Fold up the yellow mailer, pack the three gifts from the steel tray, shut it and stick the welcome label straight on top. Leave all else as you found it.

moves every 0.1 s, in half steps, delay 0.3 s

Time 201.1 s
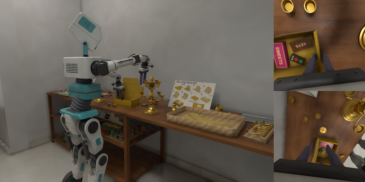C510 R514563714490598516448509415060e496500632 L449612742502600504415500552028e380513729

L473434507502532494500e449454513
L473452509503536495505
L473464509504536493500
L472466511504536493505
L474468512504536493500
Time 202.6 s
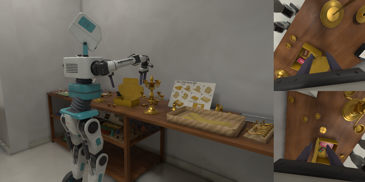C510 R514563714490598516448509415060e496500632 L433576749526597501485503599060e343498736

L512488518503536490500
L514490518503534488500
L516490519505534489500e506508502
L515490521505534489500e512504501
L518490519504534491500e516512502
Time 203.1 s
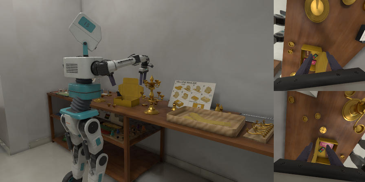C510 R514563714490598516448509415060e496500632 L435572754534594494519499598060e340501737

L516492517504532491500e516514502
L514494516504528491500
L508496510502516494500
hold
hold
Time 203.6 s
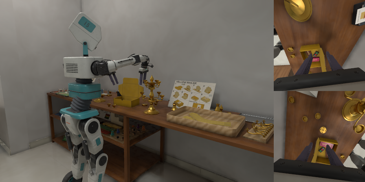C510 R514563714490598516448509415060e496500632 L439569759540591486548492588060e343504738

hold
hold
R494542507502500499500 L517538492502500499500
R489578510 L531572485504500499500
R493580511 L531576485
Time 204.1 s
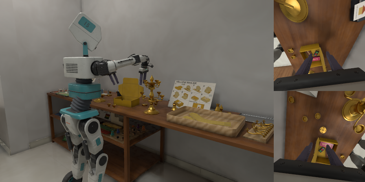C510 R514563714490598516448509415060e496500632 L440569760541590485552491585060e345505738

R497556510 L523552492
R497528505 L511526497
hold
hold
R500500500502500499460 L500500500500500500460
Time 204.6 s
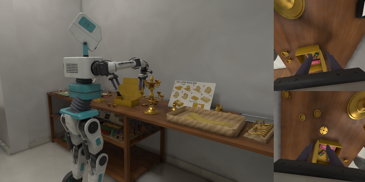C510 R512579716490598517448510415060e497507633 L446583757541590486552490585060e349512738

R500500500500500500460 L500500500500500500460
R500500500500500500460 L500500500500500500460
hold
R500500500500500500460
R501498498500500500467 L500500500500500500460
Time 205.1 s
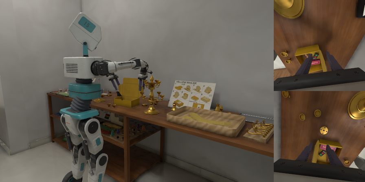C510 R512579716490598518448510415055e498508632 L446584757541590486551490585060e350512738

R500500500
hold
hold
hold
hold
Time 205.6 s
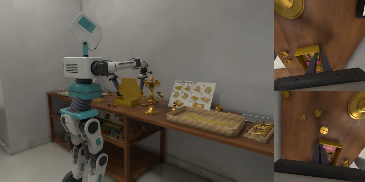C510 R512579716491598518448511415002e498508632 L446584757541590486551490585020e350512738

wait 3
R499502502
hold
hold
R497502497502516501500e511488482 L498500493501486498500e480486499
R492504490504530501500 L493502486502470494500
R489504487506536502500 L492502481502464494500
R487504486506536502500 L492502481500466494500
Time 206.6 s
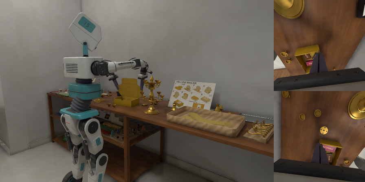C510 R512579716491598519445511417002e498507631 L446584757542590488548489587002e348511738

R487504488505536503500 L494502482500466494500
R487504488505536503500e512480470 L496502482500464494500
R487504488505536503500 L499504481500464494500
R487504488505536503500 L499504481500464494500e497478497
R486504490505536505500 L501504482498466493500
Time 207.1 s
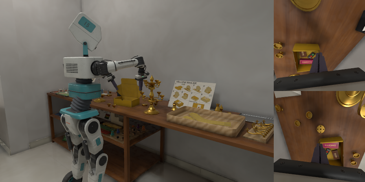C510 R509580713497596527422514439002e504504622 L444584752548587504519485597002e340508738

R486504492505536505500 L501504482498466493500
R485504494505534505500 L503504482498464493500
R485504494505534503500 L503504482498464493500
R485504494505536505500 L505504483498466493500
R485504494507536506500e496482499 L505504483500466492500
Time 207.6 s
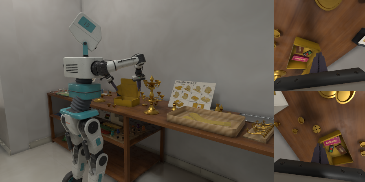C510 R505581710505594533405514472002e506499615 L444585747550583523481485597002e339504738

R485504496507534504500 L507504483500466492500
R485504496507534506500 L508504484498466491500e535510501
R484504498507536506500 L508504486498466491500
R484504500507536506500 L508504486498466491500
R483504502507534506500 L510504486499464489500
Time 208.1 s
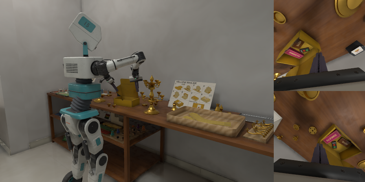C510 R501581709512592536401512502002e506495614 L445586743548580537452488587002e344507738

R485504502507534506500 L510504486499464489500
R485504502507534506500 L512504487499466489500
R485504502507534506500e488490515 L511504489497468489500e549514494
R485504502509534506500 L513504489497468489500
R487504503509532504500 L511504490499470489500
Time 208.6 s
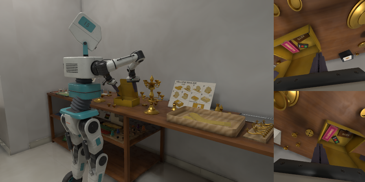C510 R497582709519590538407505535002e504493617 L447587739540576551425495566002e356511737

R488510497515520498500 L504510491507480487500
R490516489519506491500e511516489 L497516489518494486500
R492520483522500487500e519534482 L493518488522500487500
R492520483520500487500e519536484 L495520488522500487500
R493522488520500487500 L496520491522500487500
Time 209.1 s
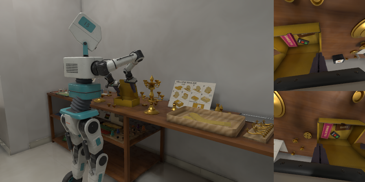C510 R494584709528586543418497558002e502492619 L449589736534570563411502546002e367517735

R492520490520500489500 L496520493520500487500
R493512494512500493500 L498512493512500493500
hold
hold
L498502499500502500500
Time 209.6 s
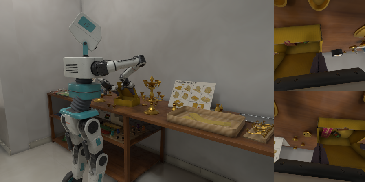C510 R491589705538571560418496557002e507502615 L448594734542550575412504547002e372526732

hold
hold
R500502500498500499522
L501502498
hold
hold
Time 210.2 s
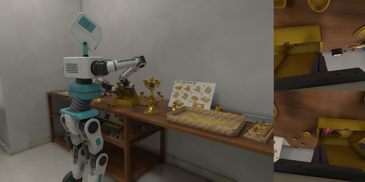C510 R491589705538570560418496557002e507503615 L448594734542550576412504547002e373527731

R499494498
R486470476498500501500
R473446454496498501505e504454468
R468444450488490499500e497442470
R470456457478486498515e492438477
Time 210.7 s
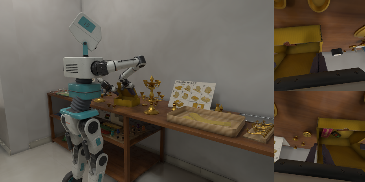C510 R491589705538570560418496557024e507503616 L448594734542549576412504547002e373527731

R475458471474482497500e483438487
R477456484471482499527
R479448494471482499500
R478440505471482499534
R477436508471482499500
